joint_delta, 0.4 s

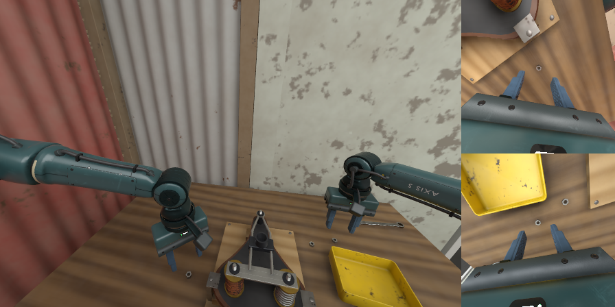R joints 93 42 -94 83 -88 88 -133, 536 -246 72, 1 -1 -100, 11 99 -1, 50. L joints 117 47 -119 126 99 -72 118, 357 171 77, 1 -1 -100, -69 72 -1, 53. Torso joints 325. Base. Camera 120 17 469, 90 17 -40, 18 -98 0

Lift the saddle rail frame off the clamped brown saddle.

R587548546610566602537508 L573408610418657409308522 B500500500
